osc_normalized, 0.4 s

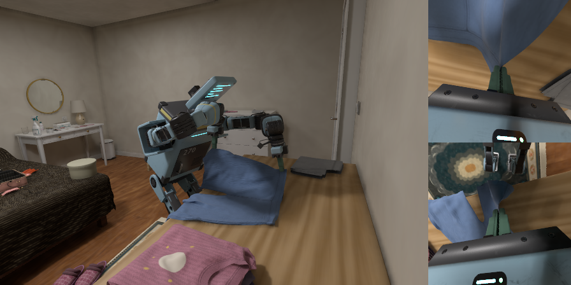R 291 -20 1001, -10 -2 -99, -29 96 1, 2. L 647 81 916, 17 6 -98, -30 95 1, 3. Base. Camera 1165 -955 1333, -66 71 -24, 74 68 -4

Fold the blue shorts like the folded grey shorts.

[0.062, -0.193, 0.081, 0.000, 0.000, 0.000, 1.00, 0.027, -0.073, 0.053, 0.000, 0.000, 0.000, 1.00, 0.000, 0.000, 0.000]
